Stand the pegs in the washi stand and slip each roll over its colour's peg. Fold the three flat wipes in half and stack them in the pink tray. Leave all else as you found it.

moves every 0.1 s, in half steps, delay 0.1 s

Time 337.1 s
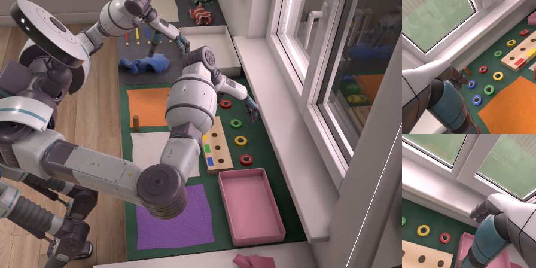C544 R531760545500600500600500497119t521486652i530630654m506630655e480733436 L472773650501600500400501504119t521513652i530370654m506370654e376795702

hold
B496499501
B484496505
B469493510
B456490514
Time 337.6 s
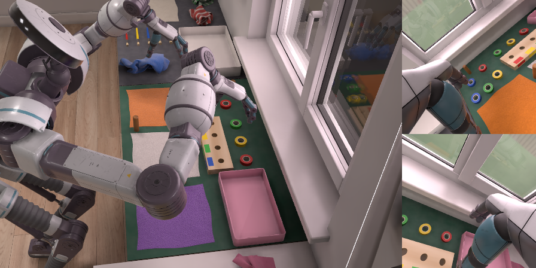C544 R526761546499600500600501498119t521486652i530630654m506630655e476733437 L465774651500600499400500502119t521513652i530370654m506370654e368795701

B447488517
B443487518
B446487517
B453489514
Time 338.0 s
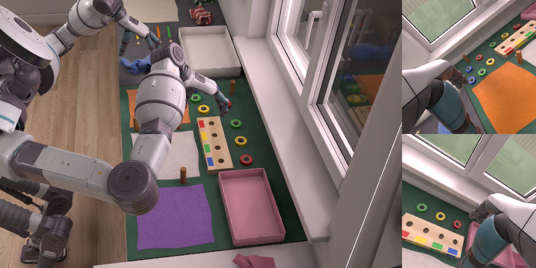C544 R500759550500600500600500504119t521486652i530630654m506630655e457733439 L434773651501600500400501497119t521513652i530370654m506370654e336795697

B464492511
B479495507
hold
hold
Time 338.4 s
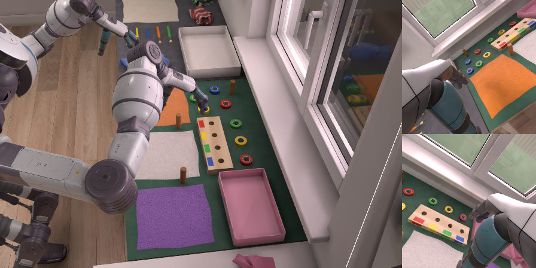C544 R489759551501600500600499506119t521486652i530630654m506630655e449733439 L420773651501600500400501495119t521514652i530370654m506370654e322795694

hold
hold
hold
hold
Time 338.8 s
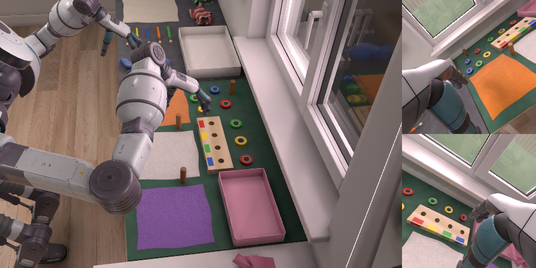C544 R490760551500600500600500506119t521486652i530630654m506630655e450733439 L422773651501600500400500495119t521514652i530370654m506370654e323795695

hold
hold
hold
hold
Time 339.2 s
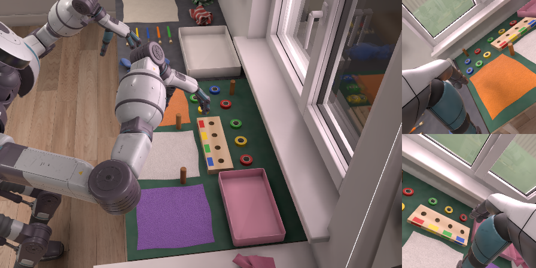C544 R491760551500600500600500506119t521486652i530630654m506630655e450733439 L422774651500600500400500495119t521514652i530370654m506370654e322795695

R499502498t500502501i500498501m500497500 L504500495t500498501i500502501m500503500
R500506494500498500500t500506501i500494501m500494500 L511504491t500494501i500506501m500506500
R503512490t500509501i500491501m500491500 L520508481500502500500t500491501i500509501m500509500
R502514488500496500500t500510501i500491500m500490500 L530510471t500490501i500509500m500510500
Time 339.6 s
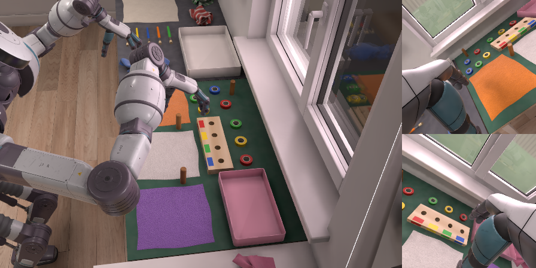C544 R491761550500600500600500507110t522493653i530622655m506624654e449734437 L424774649500600500400500495110t522507653i530378655m506376654e323792696

R500518485500496500500t500510500i500491500m500489500 L541512462500502500500t500490500i500509500m500511500
R500522481500494500500t500510500i500490500m500489500 L549514455500504500500t500490500i500510500m500511500
R501526475500494500500t500510500i500490500m500490500 L559518445501504498500t500490500i500510500m500510500
R504528474500494500500t500510500i500490500m500490500 L562518442499504498500t500490500i500510500m500510500
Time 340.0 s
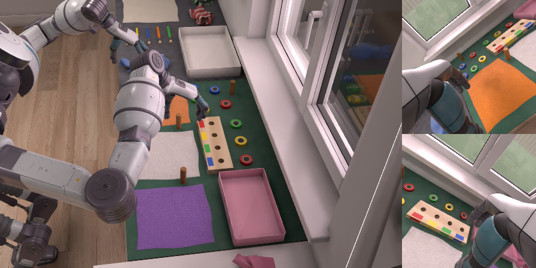C544 R491765546500600500599500511084t522506653i530609655m506610654e447738432 L434778640499600500400499498083t522494653i530391655m506390654e329777701

R502524480500494500500t500511500i500490500m500490500 L547514456499504498500t500489500i500510500m500510500
R500516487t500510500i500489500m500489500 L529508473t500490500i500511500m500511500
R498510493502498501500t500509500i500489500m500489500 L518506482t500491500i500511500m500511500
R500510492500498500500t500508500i500495500m500495500 L517504484499502498500t500492500i500505500m500505500e509458505
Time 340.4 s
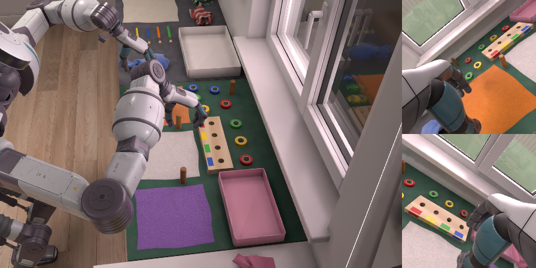C544 R491769543500600500599500514057t522518653i530596655m506596655e445741428 L442780633499600500400499499057t522482653i530404655m506404654e332759705

R501510490500498500500t500502500i500496500m500496500 L519504481t500498500i500504500m500504500e508450507
R501510490500498500500t500502500 L520504483t500498500e502418507
R501512490500496500500i500496500e493504483 L520506483498502499500i500504500
R502512488t500510498i500493498m500496499 L523504480t500490498i500507498m500504499e505344491
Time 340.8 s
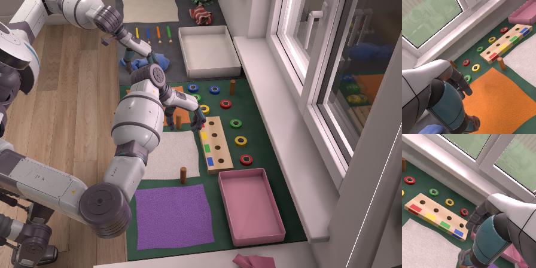C544 R491772541500600500599500516050t522522653i530591655m506592654e444742426 L446781629500600500400500500049t522478653i530409655m506408654e333737706

R498516485500496500500t500501500i500500499m500499500 L525506472499502498500t500499500i500500499m500501500
R500522481500496500500t500499500i500503500m500501500 L531512468i500497500m500499500
R503520482502494501500 L533512468498502499500
R504522480502494501500 L536512465498504499500t500501500
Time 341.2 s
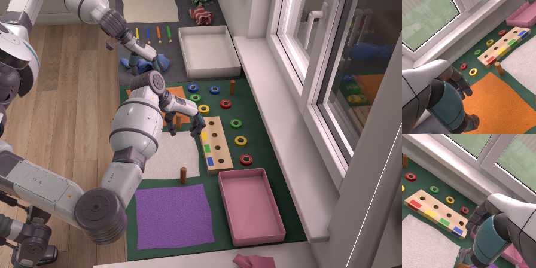C544 R491776538500600500598500519047t521524653i530591654m506592654e442744421 L452783624500600500400500501047t522476653i530409654m506408654e341710701

R502530473500494500500 L548514454
R501536469500492500500 L557518444500504500500
R503540463500490500500 L564522436500506500500
R502540465500490500500 L567522433498506499500
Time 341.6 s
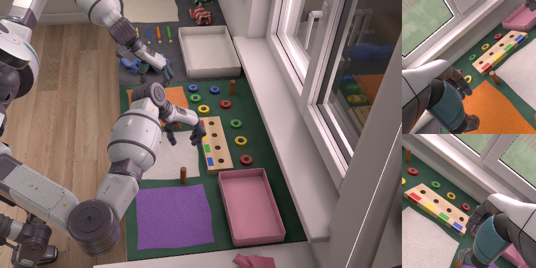C544 R492783531500600500597500525048t521524653i530592654m506592654e437749415 L463787613499600501400499504048t522476653i530408654m506408654e360693691

R503536470500492500500e475514465 L566522434499506498500
R502532473502492501500e476510468 L563522438499504498500e595492456
R501528477502494501500 L557520442498504499500e585504461
R500524479500496500500 L553518449498504499500e572500462
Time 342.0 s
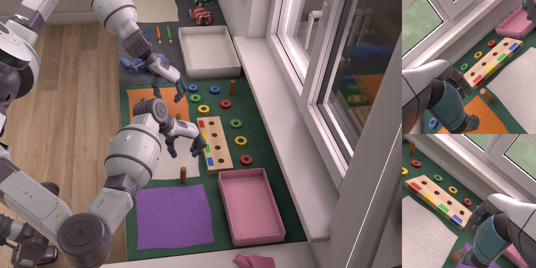C544 R492790525500600500595500530048t521524653i530592654m506592654e432752408 L476791600499600500400499507048t522476653i530408654m506408654e381688680

R501518484500496500500 L544514457499504498500
R500514485500496500500 L533510466
R499510489 L521506479
R499506496500498500500 L512504487
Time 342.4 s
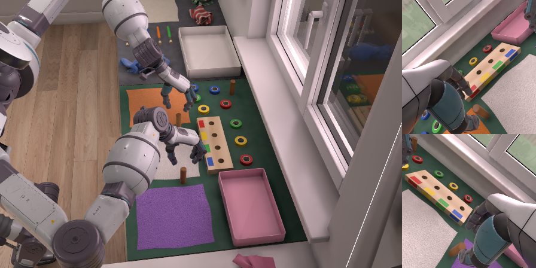C544 R492793522500600500594500533048t521524653i530592654m506592654e430753405 L484794593499600500400499509048t522476653i530408654m506408654e391687673

hold
R500500500
hold
hold
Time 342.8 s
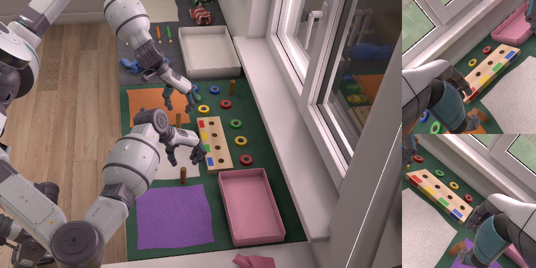C544 R492794522500600500594500533048t521524653i530592654m506592654e430753405 L485794593500600500400500509048t522476653i530408654m506408654e392687673

R498508499 L500508500
R498518499 L499518502
R499530498 L497530503
R499534498 L494536505
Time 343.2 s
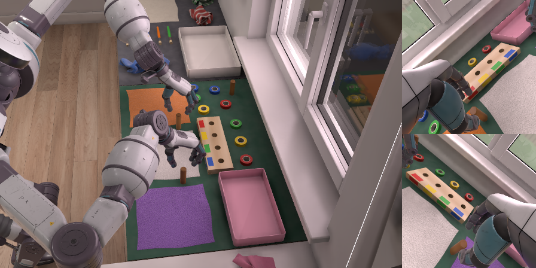C544 R492797522500600500594500533048t521524653i530592654m506592654e429755404 L485797593500600500400500509048t522476653i530408654m506408654e393689673

R498538499 L497538503498502499500
R498536499 L498536501
R498532499 L500530500500500500500
R498524499 L500522500
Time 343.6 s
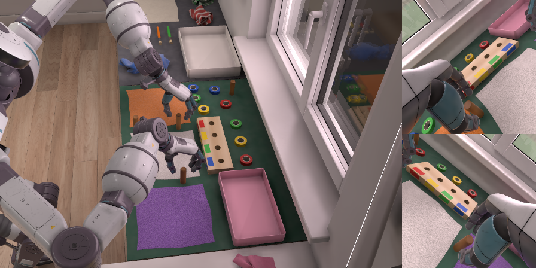C544 R492805521500600500594500533048t521524653i530592654m506592654e428759404 L484805593500600499400500510048t522476653i530408654m506408654e395693675

R500512500 L500512500
L498504499
hold
hold
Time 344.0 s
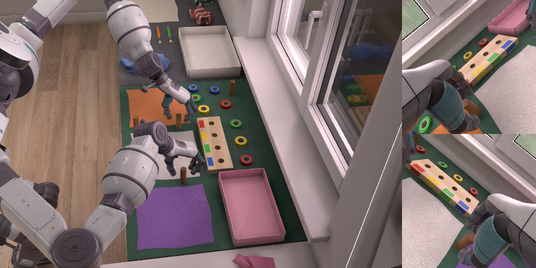C544 R492806521500600500594500533048t521524653i530592654m506592654e428760404 L484806593500600500400500510048t522476653i530408654m506408654e396694675

Rt500502500i500499500m500499500 Lt500498500i500501500m500501500
Rt500505500i500496500m500495500 Lt500495500i500504500m500505500
Lt500495500
Rt500504500i500496500m500495500 Lt500495500i500504500m500505500
Rt500503500i500496500m500495500 Lt500496500i500504500m500505500
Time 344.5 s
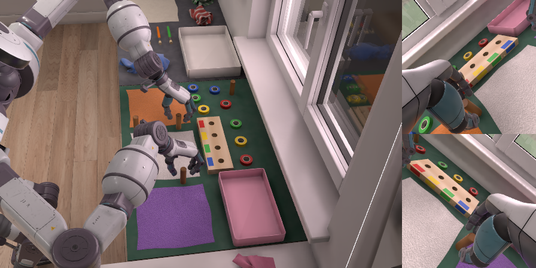C544 R492806521500600500594500533039t522528653i530588654m506588654e428760404 L484806593500600500400500510039t522471653i530412654m506412654e396694675

Rt500503500i500496500m500495500 Lt500496500i500504500m500505500
Rt500503500i500496500m500495500 Lt499496500i500504500m500505500
Rt500504500i500496500m500495500 Lt499496500i500504500m500505500
Rt500504500i500496500m500495500 Lt500496500i500504500m500505500
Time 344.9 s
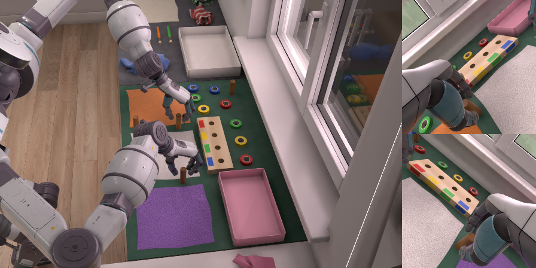C544 R492806521500600500594500533030t522532653i530583654m506582654e428760404 L484806593500600500400500510028t521467653i530417654m506419654e396694675

Rt500504500i500496500m500495500 Lt500496500i500504500m500505500
Rt500504500i500496500m500495500 Lt500496500i500504500m500505500
Rt499504500i500496500m500495500 Lt500496500i500504500m500505500
Rt499504500i500496500m500495500 Lt500496500i500504500m500505500
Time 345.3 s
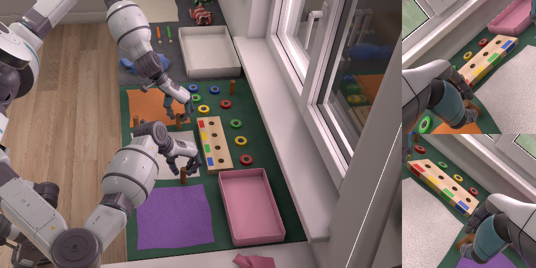C544 R492806521500600500594500533020t522537653i530578654m506575654e428760404 L484806593500600500400500510018t521462653i530422654m506425654e396694675

Rt500504500i500496500m500495500 Lt500501500i500504500m500499500
Rt500499500i500496500m500500499 Li500504500m500499499
Rt500502500i501500500m500499500 Lt500498499i500499500m500501499
Rt500508498i500498499m500498499 Lt500492498i500501499m500504499
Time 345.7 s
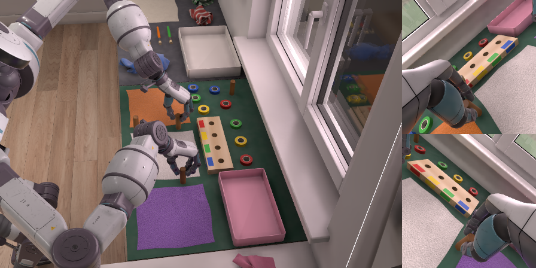C544 R492806521500600500594500533016t521537654i530574655m506573654e428760404 L484806593500600500400500510016t521463654i530426655m506425654e396694675

Rt501513497i500495498m500496499 Lt501489498i500503499
Rt501511497 Lt501490498i500505499m500504499
Ri500494498m500495498 Li500506498m500505498
Lt500491498
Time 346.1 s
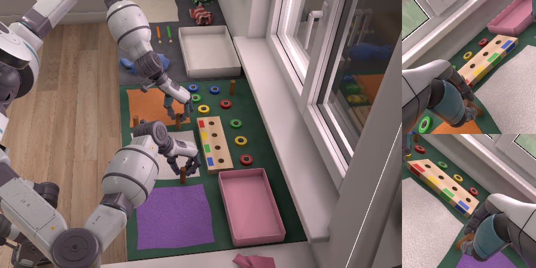C544 R492806521500600500594500533013t522541653i530574654m506572655e428760404 L484806593500600500400500510012t522459653i530426654m506426655e396694675

hold
Rt500509498m501495498 Li500504499
R500498500
R500490500 L500492500
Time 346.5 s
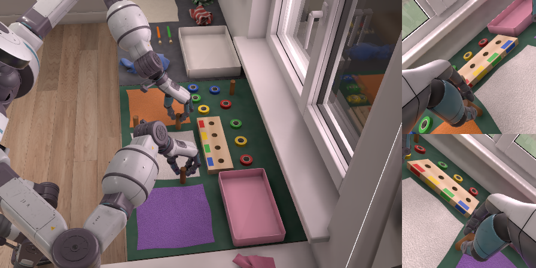C544 R492806521500600500594500533012t522541653i530574654m506572655e428760404 L484806593500600500400500510012t522459653i530427654m505426655e396694675

R500480500e501484496 L500484500
R500464500e502476494 L500470500
R504452501 L502460501
R516450509 L510452501
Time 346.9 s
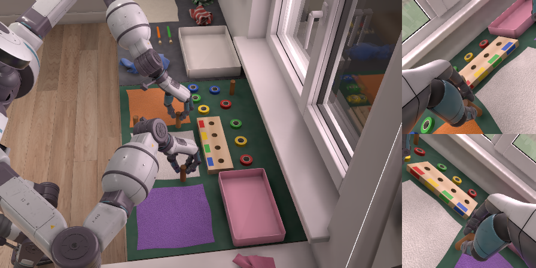C544 R492801521500600500594500533012t522540653i530574654m506572655e429756404 L484802593500600500400500510012t522459653i530427654m505426655e394691674

R531456520 L523452501
R547474531502500501500 L541468502
R558492535e533494543 L558486503
R562502538t500510497i499494498e534496546 L564498503e532522491
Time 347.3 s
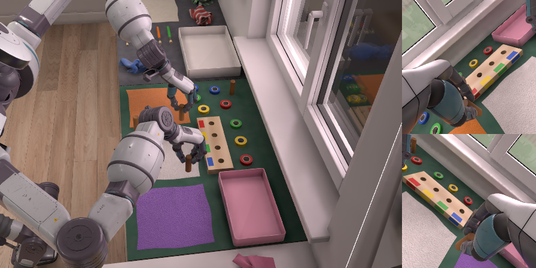C544 R499793526500600500594500533012t522540653i530574654m506572655e435754411 L490794594500600500400500510012t522459653i530427654m505426655e395687671

R562500538t500511497i499493498m500494498e533498548 L564500503t500491497m501506497e532534497
R559500539t500513496i499492497e532502547 L561502506e533534495
R560500537m500493497e529500549 L561498504m501506498e530536497
R560500537e528500551 L562500502e531534493
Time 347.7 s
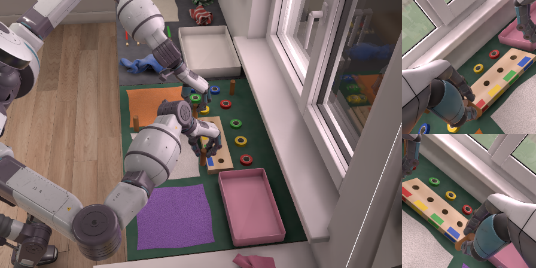C544 R512793535499600500594501533012t522541653i530574654m505572655e442753422 L504793594499600500400499510012t522459653i530427654m506426654e402694669

R558502537i500492498e527500550 L560504504498498499500t500489497i499505498e532524485
R553504533 L551508503t500488497i499506498m500507497e528528490
R542508526 L539510503t500487496e520538502
R524514516 L520514502e513532504
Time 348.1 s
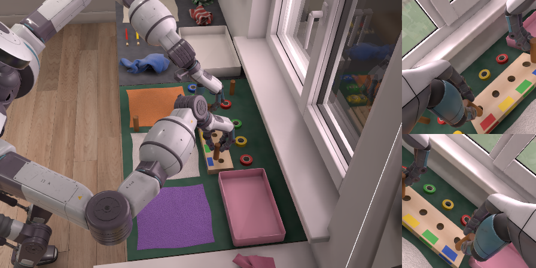C544 R524794542499600500594501533011t522541653i530573654m505571655e447753432 L516795595499600499400499509012t522459653i530427654m505426655e408700668

R508518507 L506516502t500489497
R500512500t499511497i499494498m501495498 L498510499t500492498i500504499m501506498
Rt499509497i499495498
L500500500
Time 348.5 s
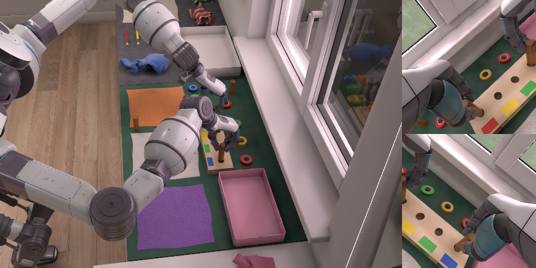C544 R526797543500600501594500533012t522541653i530574654m505572655e447755433 L517797595499600499400500509012t522459653i530427654m505426655e409703668

hold
hold
hold
R500504500499500498500 L499502498502502499500
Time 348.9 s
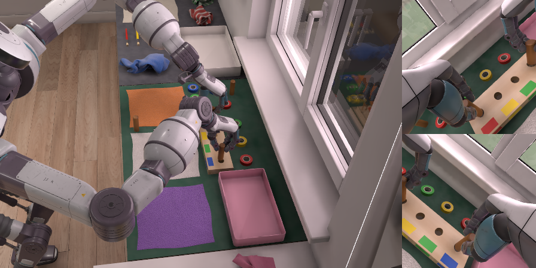C544 R526797543500600501594500533012t522540653i530573654m505572655e447755433 L518797595500600499400500509012t522459653i530427654m506426655e409703668

R500508500497500495500 L499506496505502497500
R499512502497500497500 L500508494506500495500
R500512500497500497500 L501510496505500497500
R500512500 L501510498
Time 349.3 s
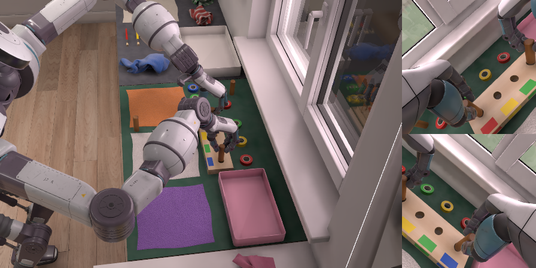C544 R526799543502600499594498533012t522540653i530573654m505572655e447756433 L518798595502600502400502510012t522459653i530427654m506426655e410702667

R502510501 L500510500
R502510501 L500510500
R500510500 L500512500
R500512500 L500514500
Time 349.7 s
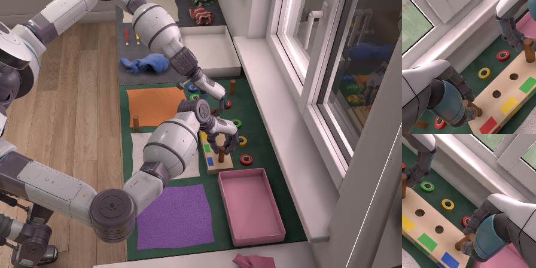C544 R527801543503600498594498533012t522540653i530573654m505572655e447757433 L518801595502600503400501510012t522459653i530427654m506426655e411703666

R500514500 L500514500
R499514502 L500514500
R499512502 L500512500t499492498i500503499m501507497
R500508500
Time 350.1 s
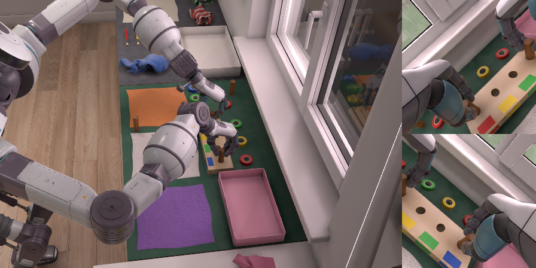C544 R527804543503600498594498533012t522540653i530573654m505572655e447759433 L518804595502600503400501510012t522459653i530427654m506426655e412704666

L500502500
hold
hold
R500504500 L500504500t500490497i499503499
R500506500
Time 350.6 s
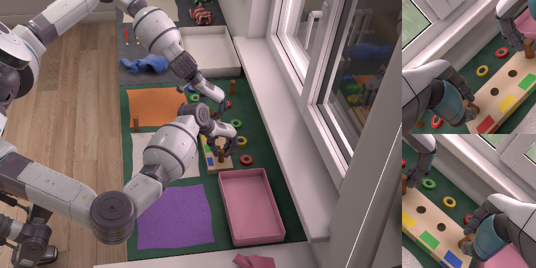C544 R527804543503600498594498533012t522540653i530573654m505572655e447759433 L518804595502600503400501510012t522459653i530427654m506426655e412705666

R500508500t499510497i500494498m501494497 L500506500t500489497i499504499
R500510500t499512497i500493498 L500508500t500488496i500505498m500508496
Rt499513497m501493497 L500508500i500506498
Ri499493498
L500508500
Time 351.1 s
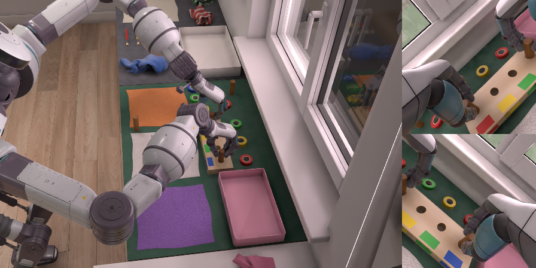C544 R526804543503600498594497533012t521541653i530573654m506572655e447759433 L518804595502600503401502510011t522459653i530428654m506427654e412705666

hold
Rt500510497i500494498m500495498 Lt500491498i500504499m501506498
R500508500t500503499i500498499m500498499 L500506500t500497499i500501499m500502499
Rt500499500i500501500m500501500 Lt500501500i500499500m500499500
R500506500 L500504500
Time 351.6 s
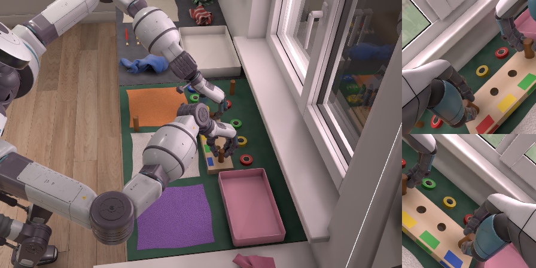C544 R526805543503600498594497533014t521539653i530574654m505572655e447759433 L518805595502600503400502510013t522460653i530427654m505426654e412705666

R500502500t500499500i500501500m500501500 L500502500t500501500i500499500
Ri500501500m500501500 L500498500t500501500i500499500m500499500
R500496500t500497500i500503500m500503500 L500496500t500503500i500497500m500497500
Rt500494500i500508500m501509500 Lt500507500i500492501m500491500
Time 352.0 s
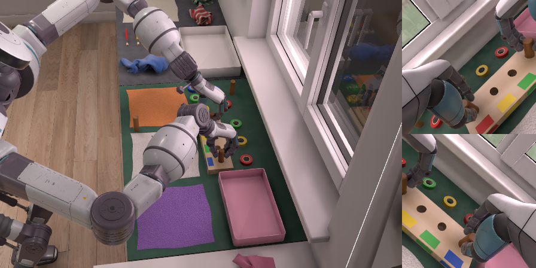C544 R526805543503600498594498533018t521538653i530576654m506575655e447759433 L517805595502600503400501510017t522462653i530425654m505424654e412705666

Rt500491500i500511501m500512500 Lt500510500i500489501m500489500
Rt500490500i500511501m500512500 Lt500511500i500488500m500489500
Ri500507500m500508500 Lt500507500i500492500
Lt500503500
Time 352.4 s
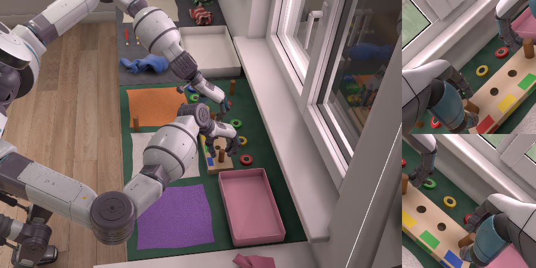C544 R526805543503600498594498533042t521527653i530589655m506589655e447759433 L518804595502600503400501510042t521474653i530412654m505411654e412705666

hold
R500498500 L500498500
R500492500 L500490500
R500482500e502484501 L500480500
R500468500e502480501 L500464500
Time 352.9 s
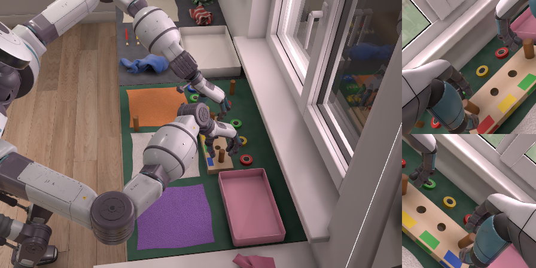C544 R526804543503600498594498533044t521526653i530590654m506590655e447758433 L518803595502600503400501510044t521474653i530410654m505410654e411703666

R498458501e504476501 L499454504
R485452508500498500500 L504454514501508498500
R470454516 L509462526502518499500
R451470529500496500500 L512478535502526499500
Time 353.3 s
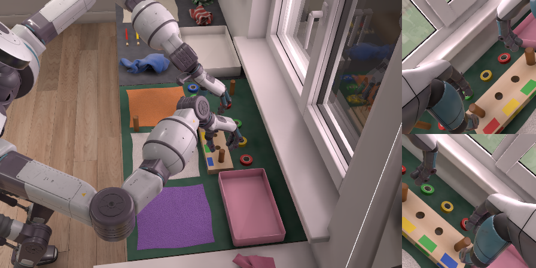C544 R524794544503600498594497534044t521526653i530590654m506590655e447753433 L518794596503600504401502514044t521474653i530410654m505410654e408700668

R437488535499496502500 L512492541502530499500
R432500538499496502500e503496505 L514500544502532501500
R432500538499496502500e503494505 L515498546500534500500
R432500538499494502500e503498509 L515500546501534498500
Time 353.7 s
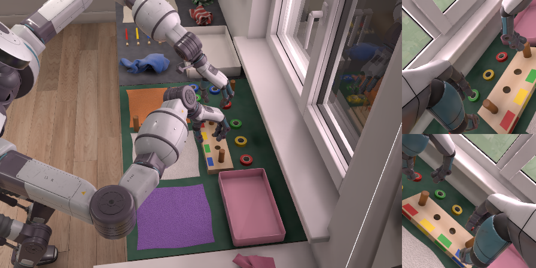C544 R511792552503600498593497537044t521526653i530590654m506590655e448752434 L521792605504600505407502536044t521474653i530410654m505410654e404705674

R430500537e505502512 L514502548501534496500
R430500537501496502500e506500514 L514502548502534499500
R432500538501494502500 L514502548502534499500
R433500536 L515500546502534499500
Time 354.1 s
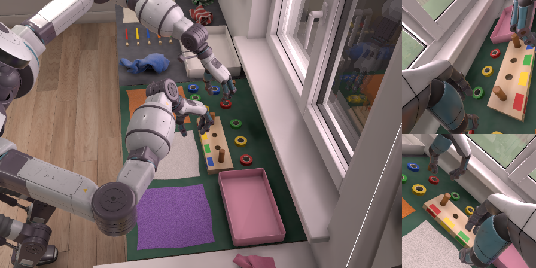C544 R496792560503600499592498540044t521526653i530590654m506590655e449753437 L524792615507600505419503558044t521474653i530410654m505410654e402715679

R432500538499496502500 L515502546502532499500
R432500538499494502500e510496528 L516502545502532499500
R432500538e511494526 L515502546502534499500
R430498537501496502500e510498530 L515500546502534499500
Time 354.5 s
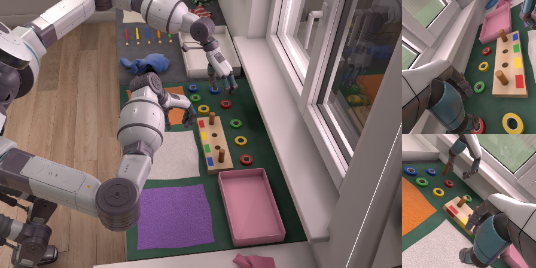C544 R481792567502600499590498543044t521526653i530590654m506590655e451753443 L527792625509599505436502577044t521474653i530410654m505410654e404724680

R430500537501494504500e510502535 L515500546502534499500
R433500536e511500539 L516500545502534499500
R433500536499496502500e512500537 L516504545502534499500
R432498538499494502500e511500539 L515502546502532499500
